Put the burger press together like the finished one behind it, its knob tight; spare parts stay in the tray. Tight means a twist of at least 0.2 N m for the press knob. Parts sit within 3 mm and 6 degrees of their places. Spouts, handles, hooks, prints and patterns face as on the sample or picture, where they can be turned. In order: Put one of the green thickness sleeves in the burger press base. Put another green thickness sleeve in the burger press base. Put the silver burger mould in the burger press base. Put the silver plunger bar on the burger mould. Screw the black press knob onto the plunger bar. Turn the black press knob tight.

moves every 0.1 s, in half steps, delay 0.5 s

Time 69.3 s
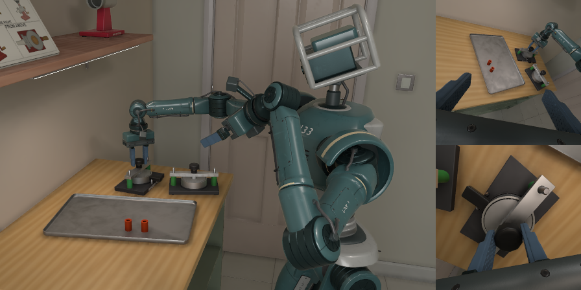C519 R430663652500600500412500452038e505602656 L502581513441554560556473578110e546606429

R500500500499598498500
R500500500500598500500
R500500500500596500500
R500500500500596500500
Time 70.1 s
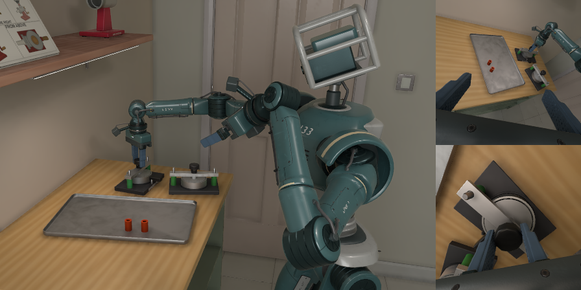C519 R430663652501600500441500581038e504602656 L502581513441554560556473578110e546606429

R500500500500598500500
R500500500500598500500
R502500499500596500500
R500500500500596500500
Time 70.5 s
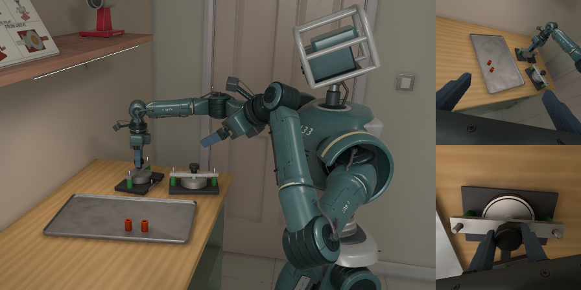C519 R430663652501600500508499600038e504602656 L502581513441554560556473578110e546606429

R500500500499596498500
R500500500500598500500
R500500500500598500500
R500500500500596500500
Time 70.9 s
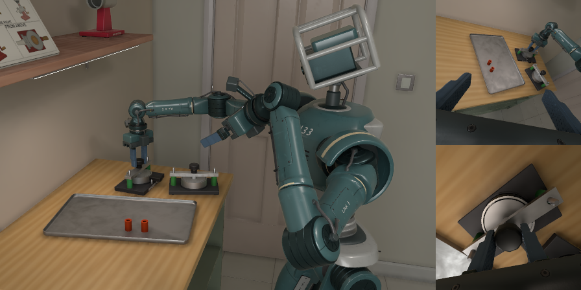C519 R430663652501600500577499564038e504601656 L502581513441554560556473578110e546606429

R500500500500598500500
R500500500500598500500
R500500500500596500500
R500500500500594500500
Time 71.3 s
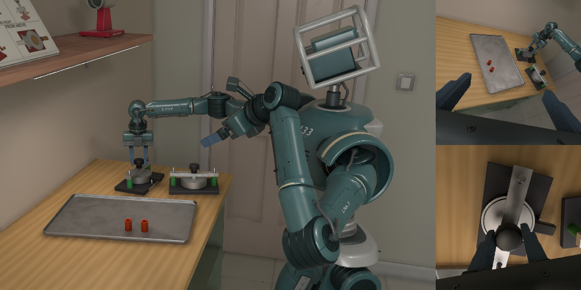C519 R430663652501600500600499507038e504602655 L502581513441554560556473578110e546606429

R500500500500578500500
R500500500500556500500
R500500500500530500500
hold
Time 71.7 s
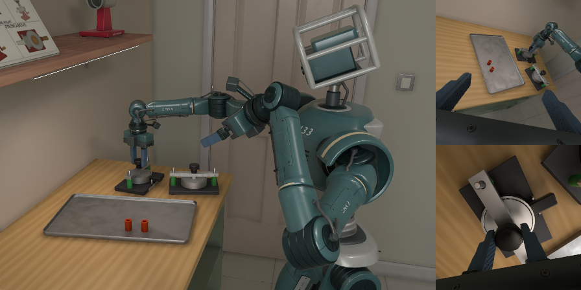C519 R430663652501600500580499440038e505602656 L502581513441554560556473578110e546606429

R500500500500502500500
hold
hold
R500500500500472500509
